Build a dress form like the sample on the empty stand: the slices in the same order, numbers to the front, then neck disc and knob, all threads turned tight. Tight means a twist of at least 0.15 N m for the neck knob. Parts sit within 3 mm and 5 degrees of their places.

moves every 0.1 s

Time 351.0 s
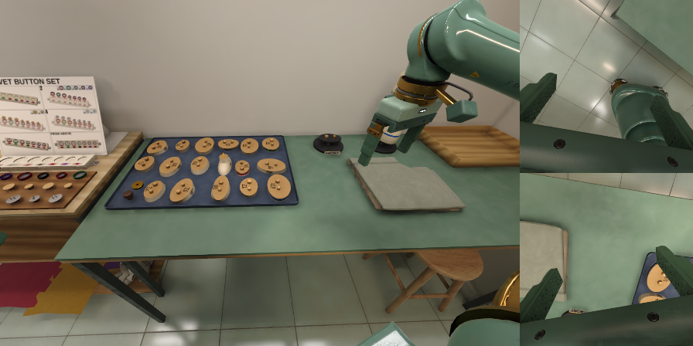C542 R570568336501600500409501460110e623533292 L370583287500600500591500540110e370542215

R500500500500500500460
R493503504500497500460 L500498500500502500500
R483509512500492500472 L500496499500505500500
R473514519500487500500 L500495499500509500500
R467517523500484500500 L500494500500513500500
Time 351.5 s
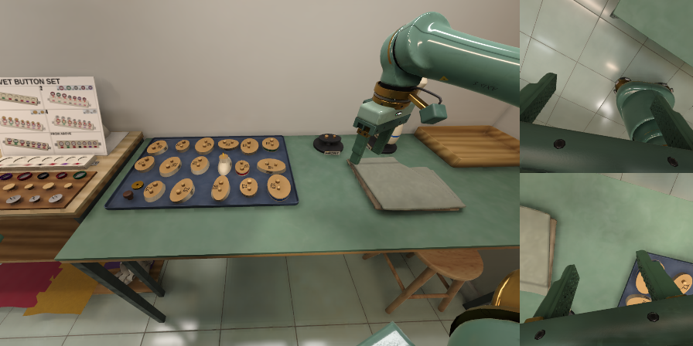C542 R562572342501600499415501447068e619530297 L370581287500600500595500531110e370542215

R464518525501482501500 L500492500500515500500
R463518526501482501500 L500491500500515500500
R463518526501482501500 L500491500500514500500
R463519525501482501500 L500492500500515500500
R463519525501482501500 L501492499500515500500
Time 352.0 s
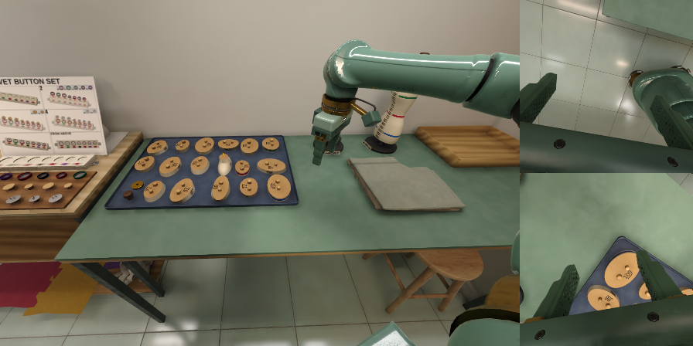C542 R543582356501600499437500423068e602526312 L370577287500600501600500503110e370541216

R463519526501483501500 L501492499500515500500
R463519526501483501500e461505522 L500492499500514500500
R463519526501482501500 L500492500500514500500
R464518525501482501500 L500492500500515500500
R464518525501482501500 L500491500500515500500
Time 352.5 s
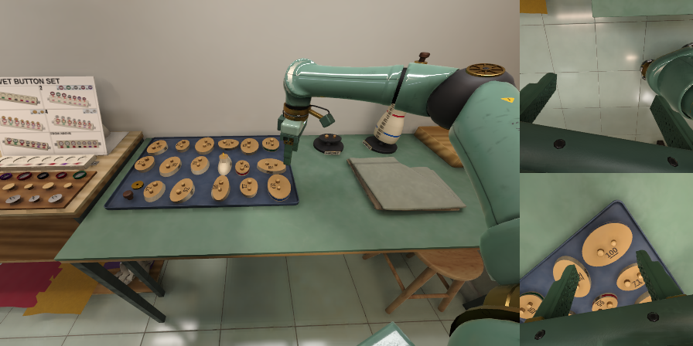C542 R523592369501600499465499406068e580530324 L370573287500600501597500476110e370540217

R464519526501482501500 L500491499500514500500
R463519526502483501500 L501492499500514500500
R467516523502484501500 L500493500500513500500
R474512518501485501500 L500494500500511500500
R484508511501489501500 L501496499499507500500
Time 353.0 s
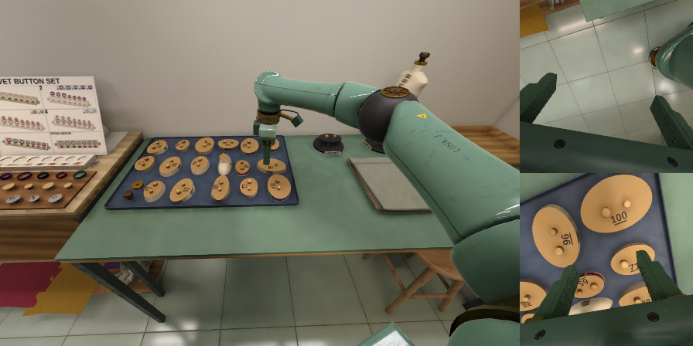C542 R507601381500600499494499400068e556539328 L370569287500600501589500454110e371539218

L501498499
L501499499500500500500
hold
R500499500
hold
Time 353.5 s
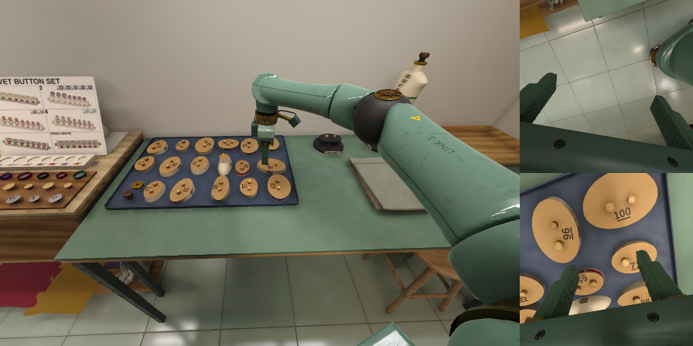C542 R506601382500600500496500400068e554540328 L371569287500600500588500453110e371539218

hold
B501500500
B503499500
B506498501
B508498501
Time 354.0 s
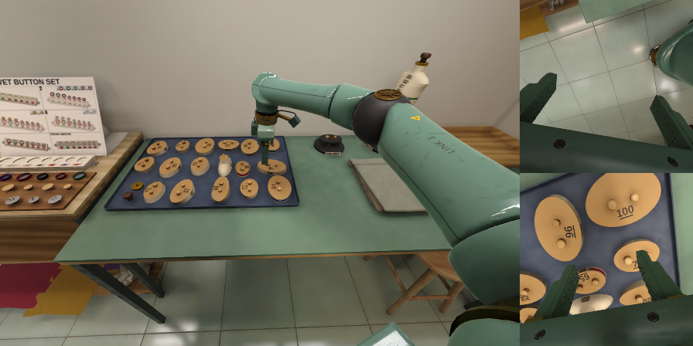C542 R506601382500600500496500400068e554540328 L371569287500600500588500453110e371539219

B510498501
B512497502
B514496502
B516496502
B517496502
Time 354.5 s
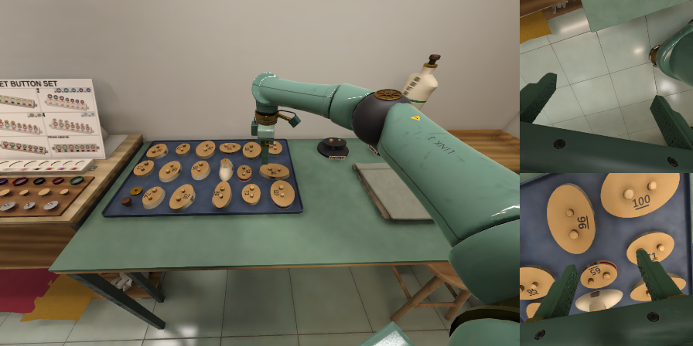C542 R506601382500600500496500400068e554540327 L371569287500600500588500453110e371539217

B519495502
B520495503
B521495503
B522494503
B523494503
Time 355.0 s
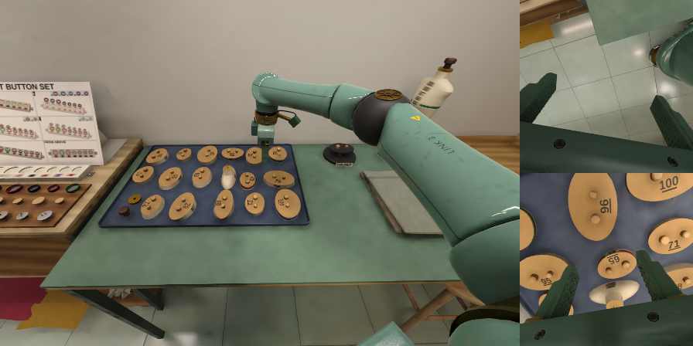C542 R506601382500600500496500400068e554540327 L371569287500600500588500453110e371539217

B523494503
B523494503
B523494503
B523495503
B523495503
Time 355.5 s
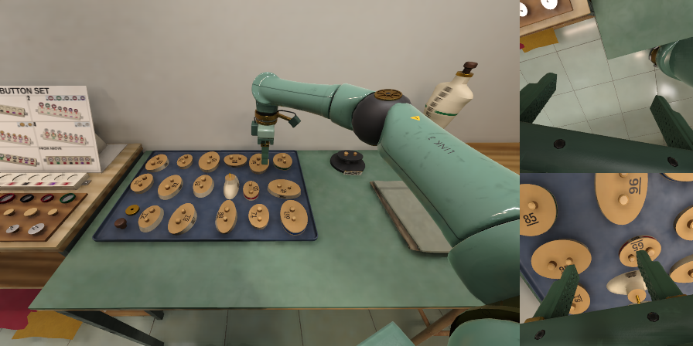C542 R506601382500600500496500400068e554540327 L371569287500600500588500453110e371539217

B522495503
B520495503
B519495502
B518495502
B517496502
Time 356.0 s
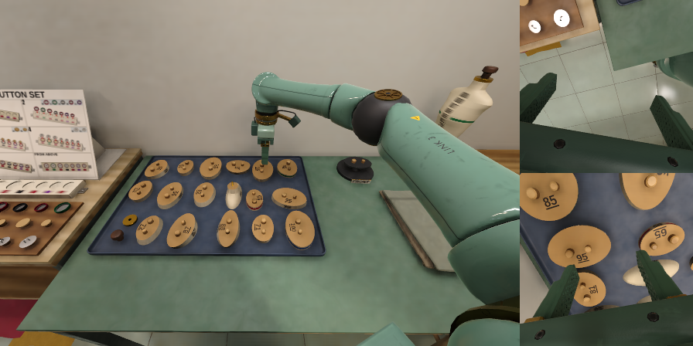C542 R506601382500600500496500400068e554540327 L371569287500600500588500453110e371539217

B515496502
B513496502
B511497501
B509498501
B507499501
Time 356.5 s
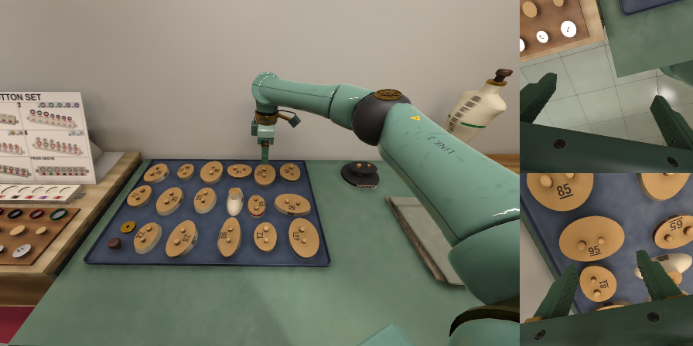C542 R506601382500600500496500400068e554540328 L371569287500600500588500453110e371539218

B505499501
L500499499
hold
hold
hold
